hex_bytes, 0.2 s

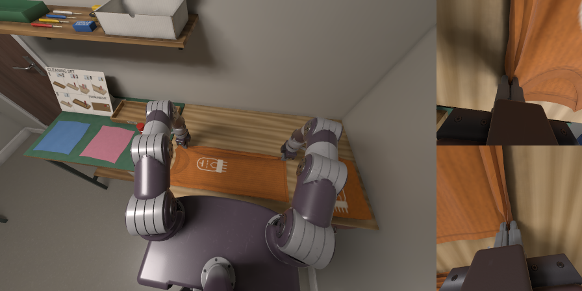R 397 859 450, 0 100 0, 15 0 99, 6. L -209 859 536, 0 100 0, -15 0 -99, 6. Base. Camera 1687, 0 85 53, 100 0 0

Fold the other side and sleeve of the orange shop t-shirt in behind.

800800800800800800C4B800800800800800800C3C800800800
